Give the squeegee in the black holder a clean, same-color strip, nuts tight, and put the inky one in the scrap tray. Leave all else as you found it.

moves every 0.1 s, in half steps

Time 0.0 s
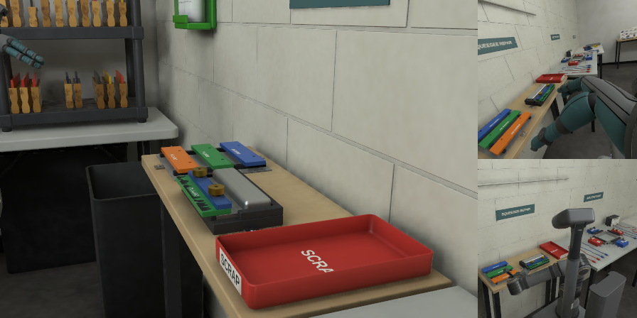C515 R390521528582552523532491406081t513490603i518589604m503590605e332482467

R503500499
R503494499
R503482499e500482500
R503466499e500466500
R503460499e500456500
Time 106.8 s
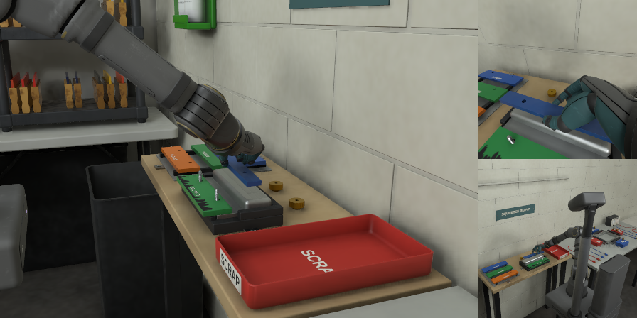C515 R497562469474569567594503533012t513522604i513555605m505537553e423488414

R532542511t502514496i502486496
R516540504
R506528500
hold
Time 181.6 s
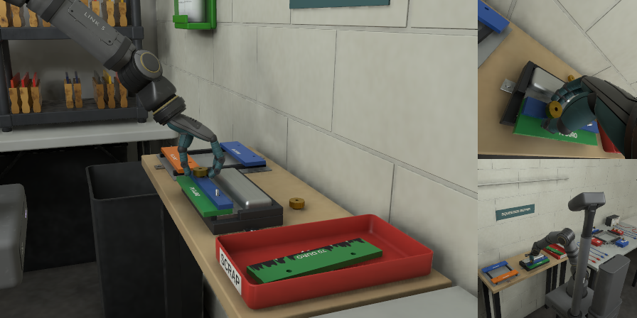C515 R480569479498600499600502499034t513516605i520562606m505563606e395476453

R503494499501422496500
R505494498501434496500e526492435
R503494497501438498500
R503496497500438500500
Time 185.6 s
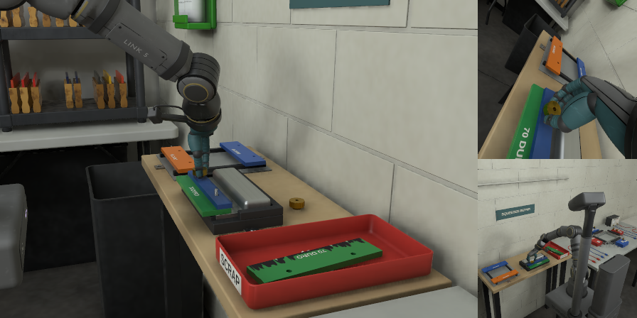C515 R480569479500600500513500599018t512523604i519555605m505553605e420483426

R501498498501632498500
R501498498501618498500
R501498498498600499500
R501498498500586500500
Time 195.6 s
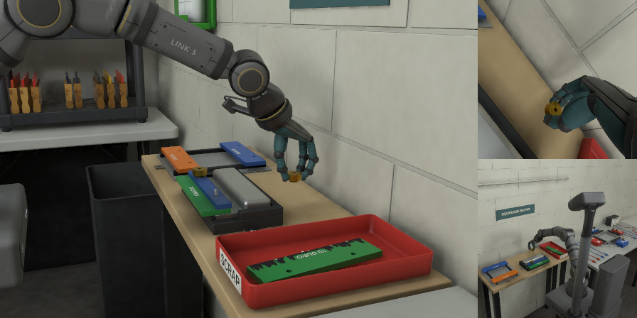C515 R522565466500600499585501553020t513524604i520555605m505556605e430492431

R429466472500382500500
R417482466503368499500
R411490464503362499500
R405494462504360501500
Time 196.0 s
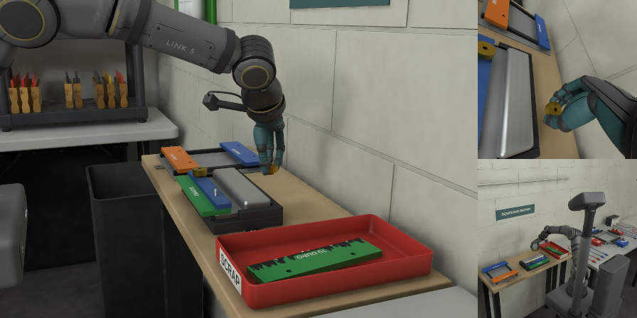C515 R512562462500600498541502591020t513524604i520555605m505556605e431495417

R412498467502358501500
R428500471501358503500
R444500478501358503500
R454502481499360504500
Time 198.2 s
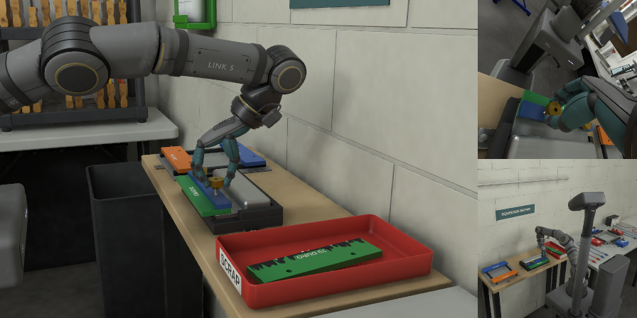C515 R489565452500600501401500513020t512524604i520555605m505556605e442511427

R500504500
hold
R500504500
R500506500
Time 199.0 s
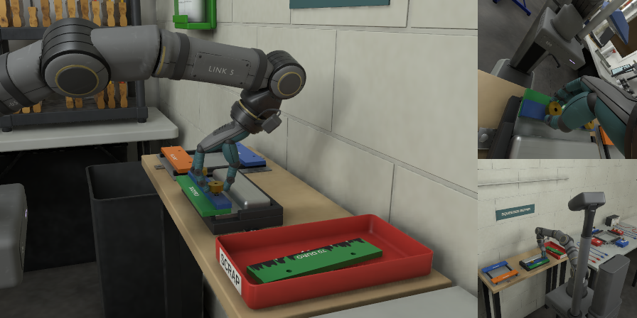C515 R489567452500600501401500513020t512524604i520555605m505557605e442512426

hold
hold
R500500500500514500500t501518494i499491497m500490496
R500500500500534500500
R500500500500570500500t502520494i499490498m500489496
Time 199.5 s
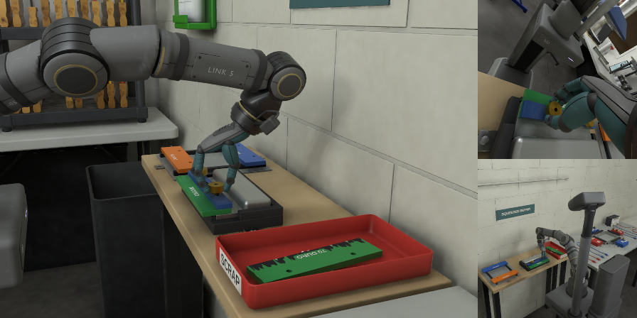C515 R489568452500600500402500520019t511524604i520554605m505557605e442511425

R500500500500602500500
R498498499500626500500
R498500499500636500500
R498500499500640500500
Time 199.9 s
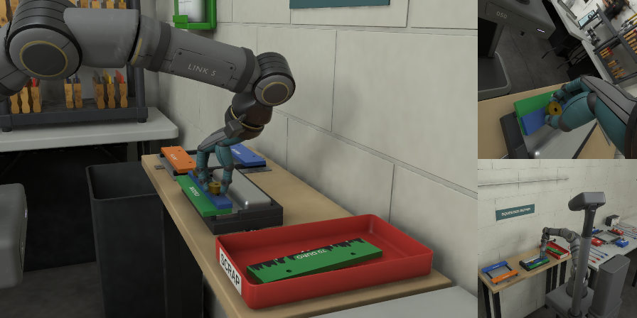C515 R489568452501600500432501573019t511524604i521554605m505557605e436503415

R499500502502640501500
R499500502502640501500
R500500500502640501500
R500500500500640500500
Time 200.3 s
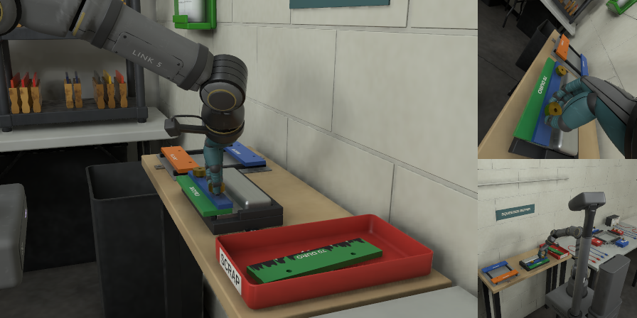C515 R489568453500600500503500600019t511523604i521553605m505556605e421489410

R500500500500640500500t504521493
R500502500500640500500
R501502498498636499500
R501502498498616499500
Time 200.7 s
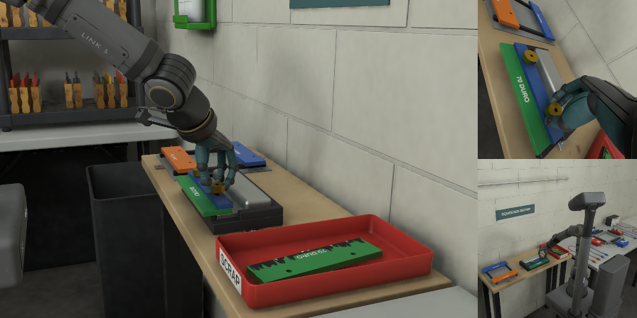C515 R488568453499600499573501568019t511524604i521554605m505557605e408477420

R501500498499594497500
R501500498501576498500
R503500499501566498500
R502500501501564498500e485496559
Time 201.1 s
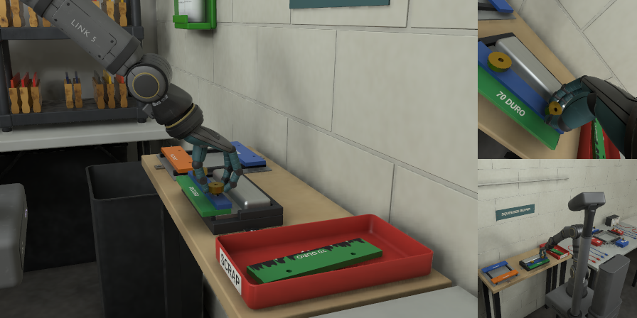C515 R488568453499600500597501525019t512524604i521554606m505557605e402474432

R502500501500564500500
R502500501498566499500t504520493i498490496
R504500500498568499500
R504500500496582499500
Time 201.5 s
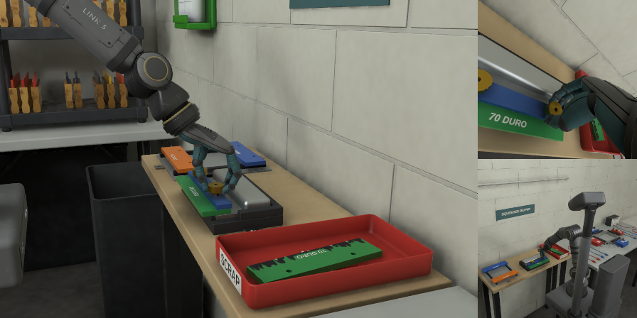C515 R488568453499600501599501489018t511525604i521554605m505557605e401474440

R504500500496604500500
R504500500496624500500
R505498498496634500500
R504500500496638500500
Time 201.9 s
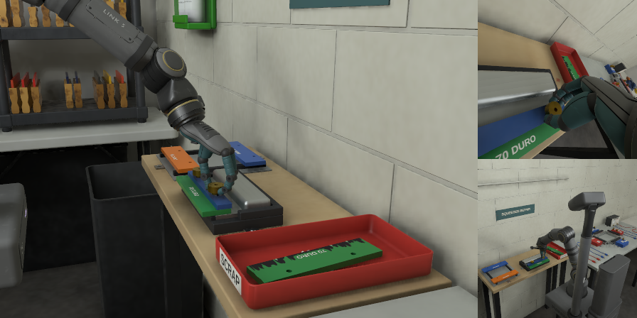C515 R489568453499600502580502439019t512524604i521554605m505557605e404478452

R504500500496638500500
R503500499496638500500
R503500499497638501500
R501500498499638502500
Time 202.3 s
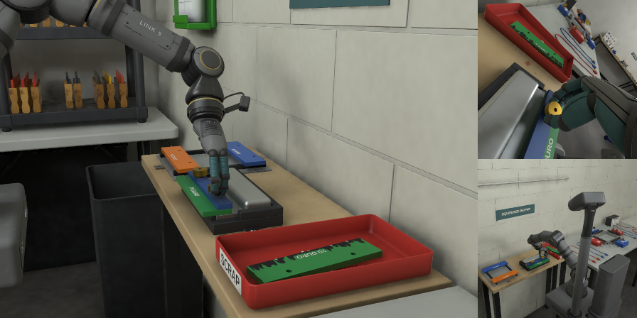C515 R489568453500600501514501401019t512524604i521554605m505556605e415489462

R500500500499638502500
R500500500499638504500
R500500500499638504500
R500500500500612504500
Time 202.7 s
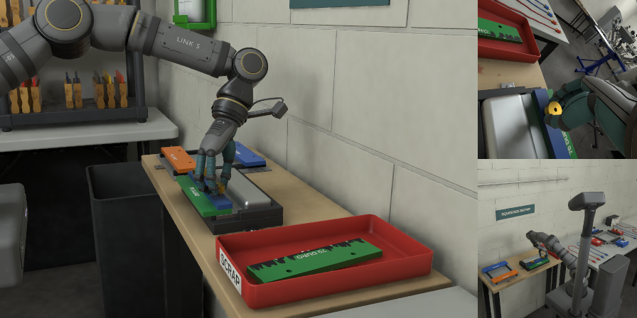C515 R489568453501600501432501427019t512524604i521554605m505556605e429503462

R500500500500568504500
hold
R500500500500510500500
hold
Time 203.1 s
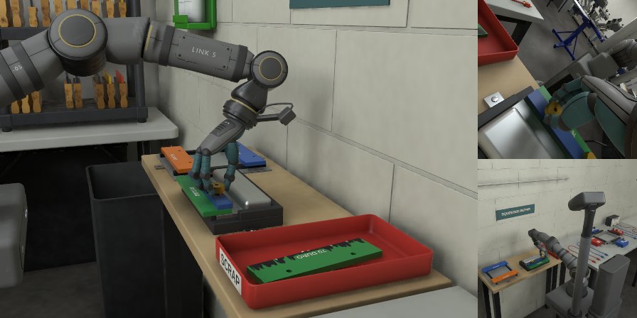C515 R489568453500600501414500450019t513524604i521554605m505556605e434508458

hold
hold
R500498500499494502500t502514495i498493498m500492497
R500498500499486502500t501504499i499498499m500498499
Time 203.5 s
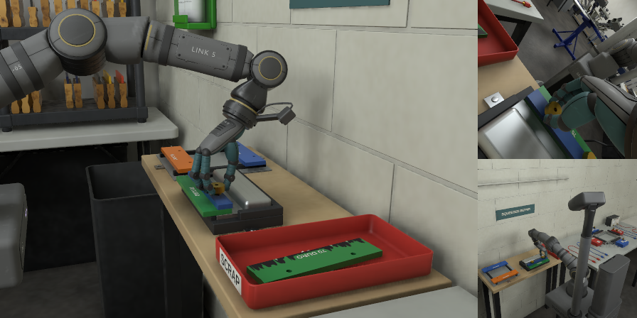C515 R489568453500600501414500449019t513524604i520554605m505556605e434508458

R500498500500464500500t500499500i500501500m500501500
R500498500500440500500t500499500i500501500m500501500
R500498500500406500500t499498500i500501500m500502500
R500498500500376500500t499498500i500502500m500502500
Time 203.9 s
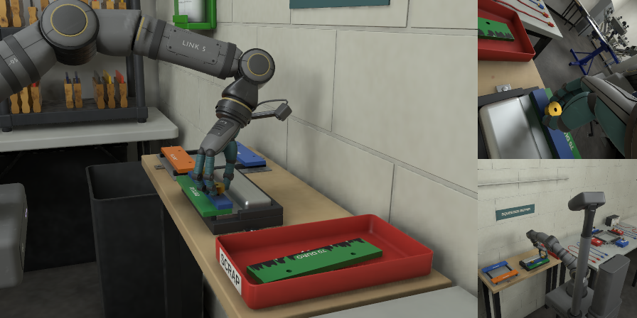C515 R490568453500600501438501422024t514521604i521557605m505559605e430504462

R500498500500354500500t499494500i500505500m500506500e409408513
R500498500498344499500i500506500m500506500
R500498500498342499500t500496500i500504500m500503500
R499500502498340499500
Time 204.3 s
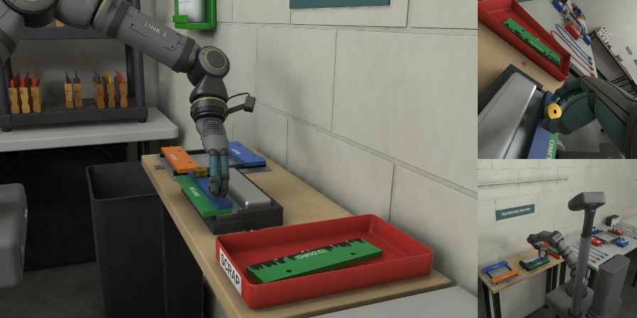C515 R490567452500600500518500402034t513516604i521562605m505564605e415489462

R499500504500340500500m500499500
R499500504500342500500
R496500505500350500500i499500500
R496502505500360500500
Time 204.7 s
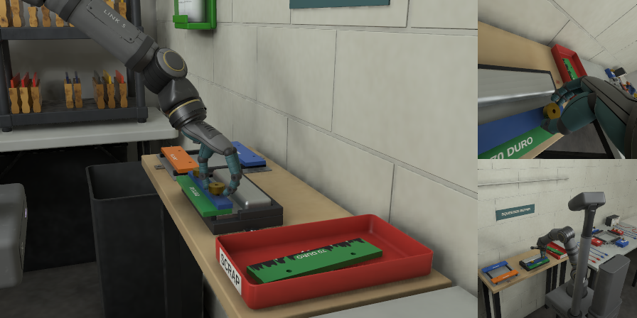C515 R490568453499600500582501442034t513516604i520562605m505563605e403477450

R497500503500378500500
R500498500501400498500
R503496499501420498500
R503496497501430498500
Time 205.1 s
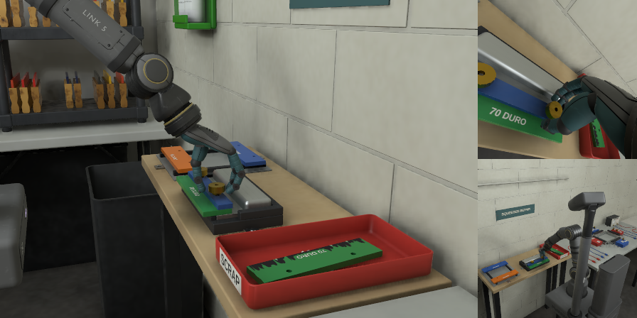C515 R489568453499600499600501505034t513516604i520562605m505563605e401474439

R503498497501434498500
R503498497501432498500e518506434
R504496500501426498500
R504496501503422499500
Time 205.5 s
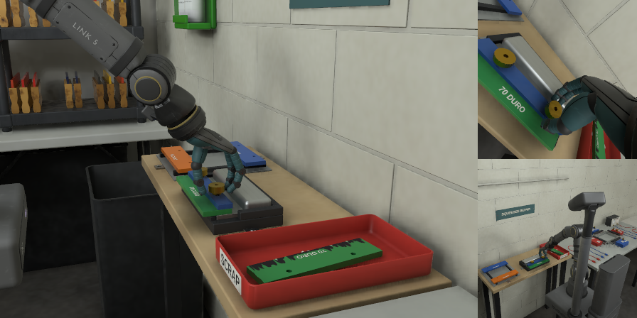C515 R489568453499600498590502543034t513516604i520562605m505563605e404475428

R504494501503418499500
R504494500503400499500
R503496499503376499500
R501498498503356499500
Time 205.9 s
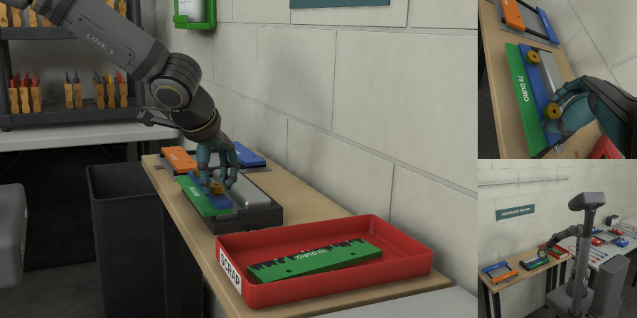C515 R489567453500600499552501586034t513516604i520562605m505563605e411479416

R501500496503348499500
R500500496502344501500
R500502496500344500500
R500502496500344500500
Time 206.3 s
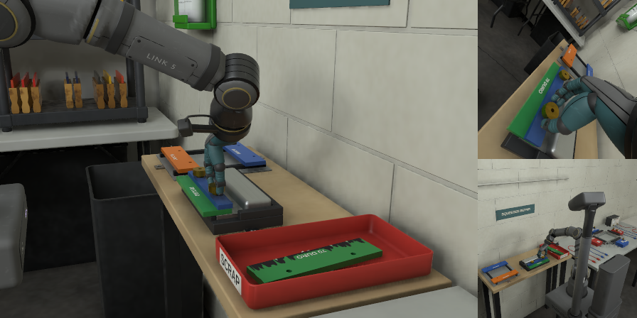C515 R489567453501600500478500597034t513516604i520562605m505563605e427494410

R500502494497344501500
R500502496497344501500
R499502497497346501500
R498500499499382502500
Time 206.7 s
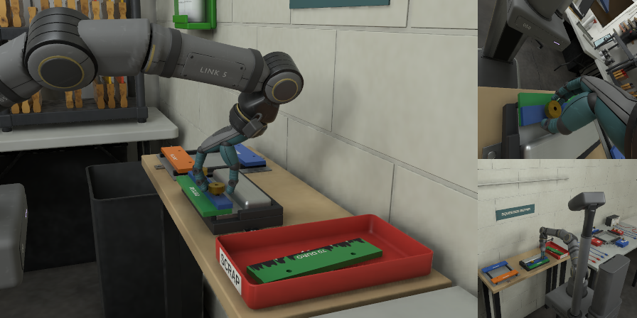C515 R489568452502600501411501545034t513516604i520562605m505563605e440508420

R499498502
R499496502497470501500
R500498500
hold
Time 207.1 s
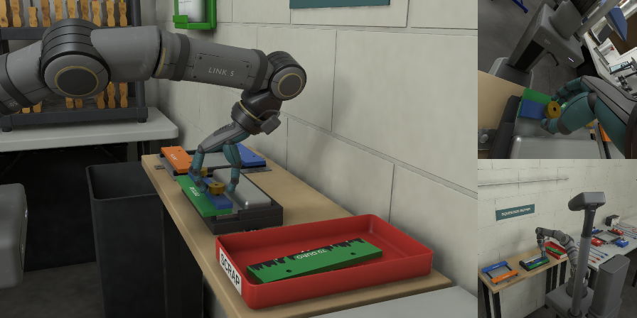C515 R489568453500600501401500516034t513516604i520562605m505563605e442512426

hold
R500500500500502500500t500505500i500496500m500496500
R498500499500504500500t500510500i500490500m500490500
R498500499500506500500t500512500i500488500m500488500
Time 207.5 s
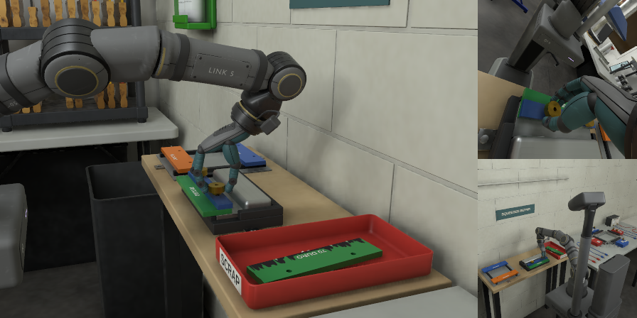C515 R489568453500600500401500517023t513521605i520557605m505557605e442512426

R498498499500510500500t500503500i500499500m500499500
R500498500500518500500t501510497i499497499m500497498
R500500500500530500500t502519493i499494497m500493496
R500500500500548500500t502521493i499491497m500491496
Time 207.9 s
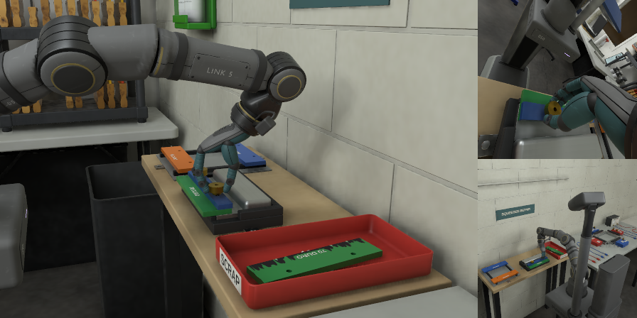C515 R489568452500600500404500528020t513524604i520556605m505556605e442511424

R498498499500570500500t502521493i499489497m500489496
R500498500500596500500
R500498500500618500500
R500498500502632501500
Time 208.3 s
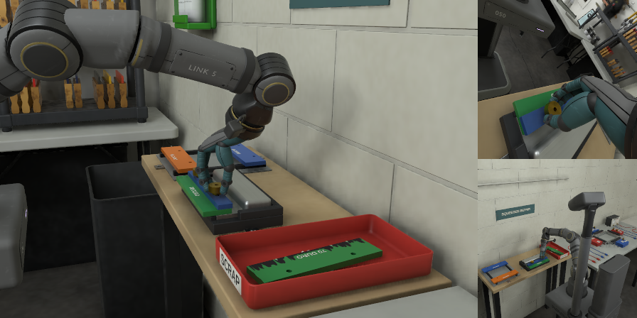C515 R489568453501600500425501567019t513524604i521555605m506556605e437505416

R499498502502640501500
R499498502502642501500
R500498500500644500500
R500498500500644500500
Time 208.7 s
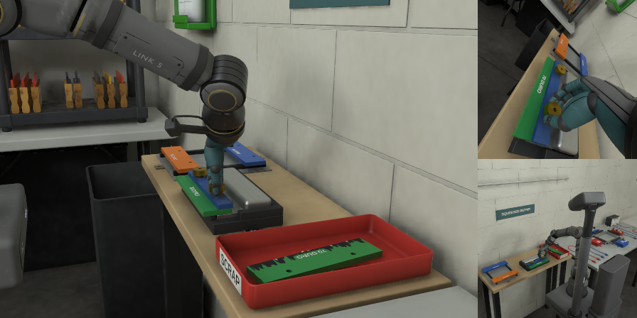C515 R489568453500600500505500600019t513523604i520554605m506556605e423490409

R503500499500642500500
R503500499500642500500
R501500498498638499500
R501500496499620497500
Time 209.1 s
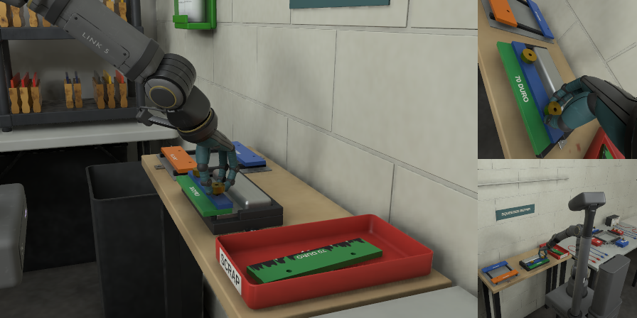C515 R489568453499600499574502567019t512523604i520554605m506556605e410478418

R501500496499596497500
R501500496501580498500t504521492i498491497
R503500499501570498500
R502498501501568498500e481494563
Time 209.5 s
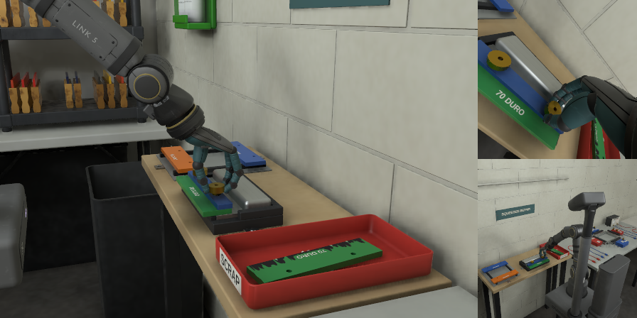C515 R489568453499600499597501526019t514524604i520555605m506556605e403474430

R502498501501566498500
R504498501500566500500
R504498500500566500500
R504498500498580499500
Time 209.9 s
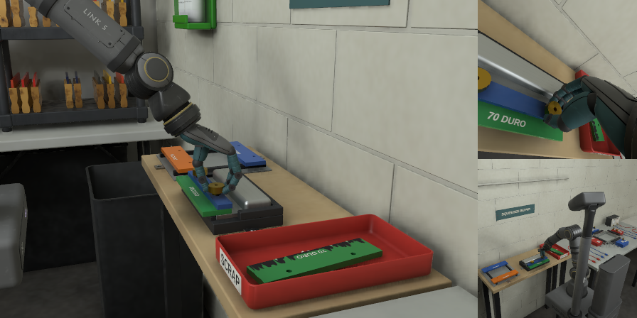C515 R489568453499600501599501489019t514524604i520555605m506556605e401474440

R505498498496602499500
R505498498496624499500
R505498498496636499500
R503498497496642499500
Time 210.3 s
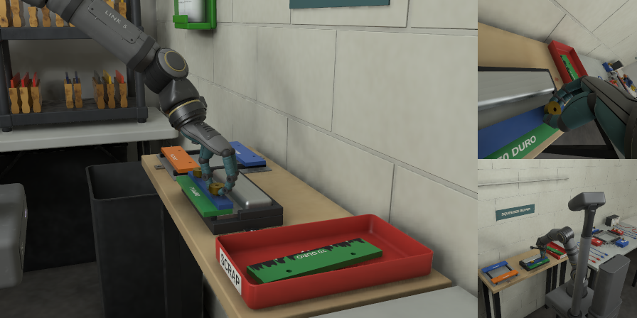C515 R489568453499600501571501430019t514523604i520555605m506556605e404478451

R503498499497642501500
R501498498497644501500
R501498498499644502500
R501500498499642502500
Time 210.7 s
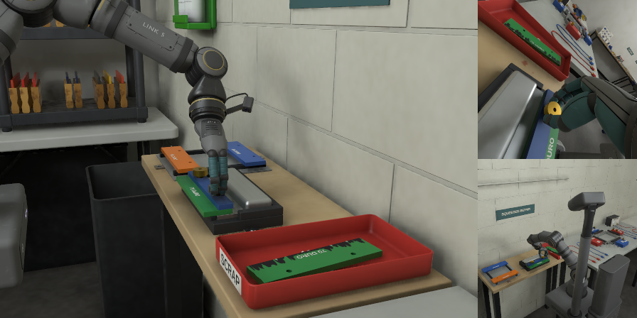C515 R489568453500600501498501400019t514523604i520554605m506555605e414489462

R500500500499642502500
R498500499499642502500
R498500499501642503500
R498498499501618503500
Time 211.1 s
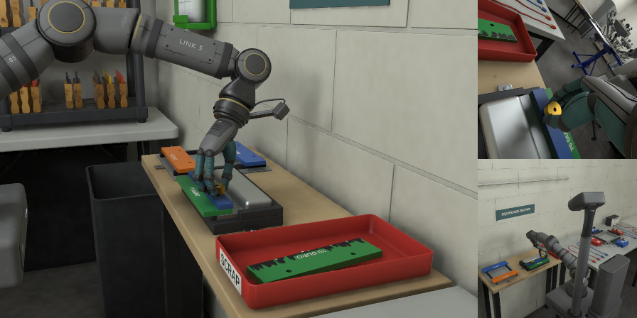C515 R489568453501600500427501431019t514523604i520555605m506556605e429503462

R498498499501574503500
R498498499501536503500
hold
hold
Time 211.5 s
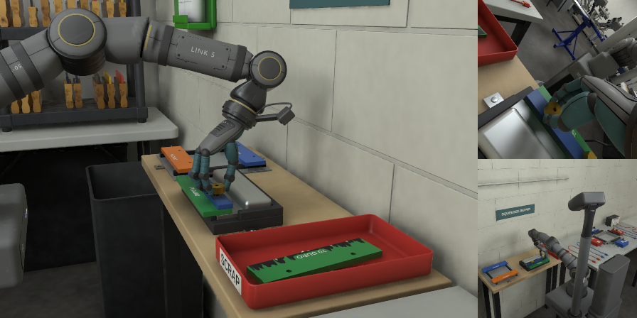C515 R489568453500600500413500450019t514523604i520555605m506556605e434508459

hold
R501498498502494501500t501516495i499493498m499493497
R501498498500484500500t500506499i500498499m500497499
R500498500500464500500t500499500i500501500m500501500
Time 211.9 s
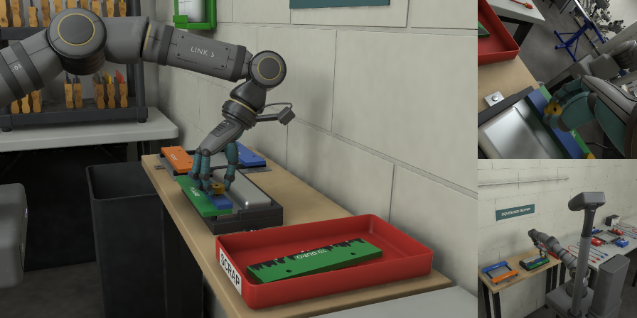C515 R489568453500600501415500448020t514523604i520555605m505556605e434508459

R500498500500440500500t500499500i500501500
R501498498500406500500t500498500i500502500m500502500
R501500498500376500500t500498500i500502500m500502500
R500498500500354500500t499495500i500505500m500506500
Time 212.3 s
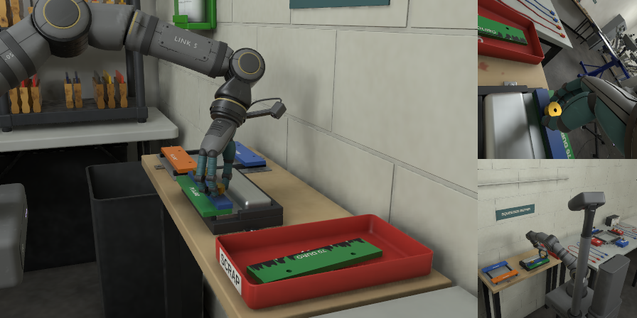C515 R489568452500600501454501411026t514520604i520558605m505559605e427501463

R499498502498346499500t499495500m500506500e402402491
R499498502498342499500t499497500m500503500
R499500502498340499500t499499500
R499500504499340502500
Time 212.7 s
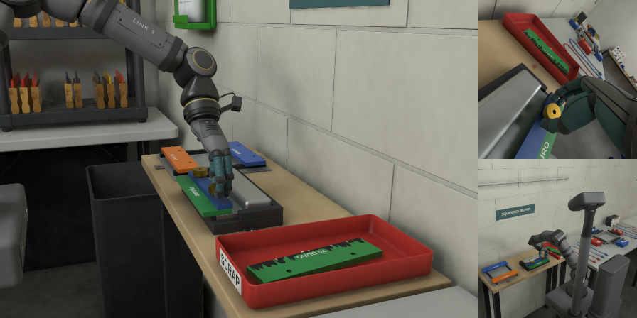C515 R490568452500600500529500404033t514516604i520562605m505563605e411485460

R498500506499342502500t499500500
R498500506500350500500
R497502503502358501500
R497500503503378499500
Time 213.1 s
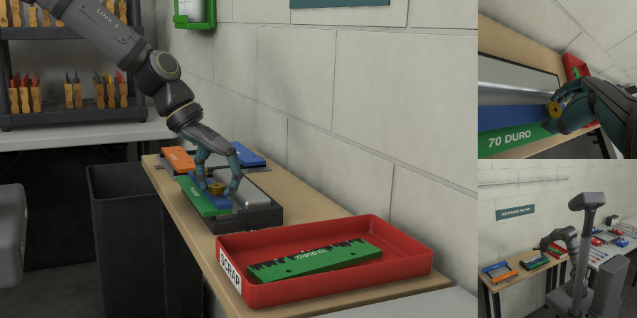C515 R489568453498600500595502469034t513516604i520562605m505563605e402476447

R500498500501402498500
R503496499501420496500
R503498497501430498500
R504496495501434498500
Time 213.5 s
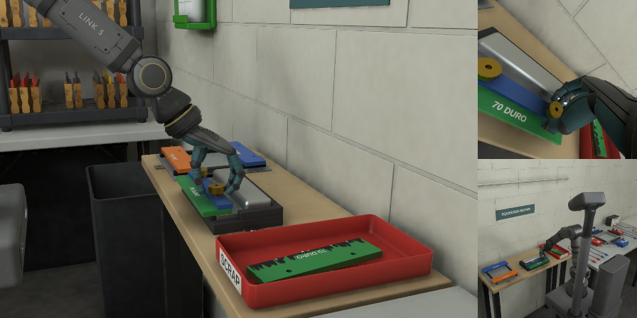C515 R489568453498600499599502515034t513516604i520562605m505563605e402474436

R503496497501430498500e517506436
R503496499501424498500
R504496501501420498500
R504496501503414497500
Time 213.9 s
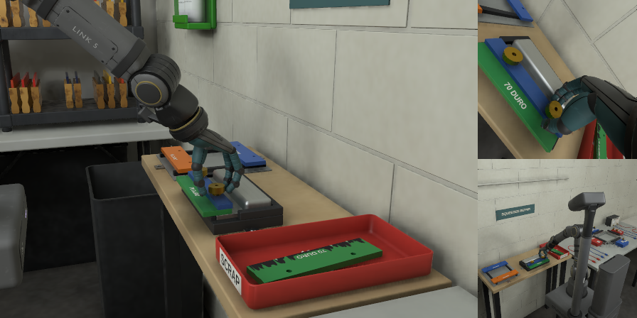C515 R489568453499600498585502553034t513516604i520562605m505563605e405475426

R504496501503392499500
R503496499503370499500
R503498497503352499500
R501498496503346499500
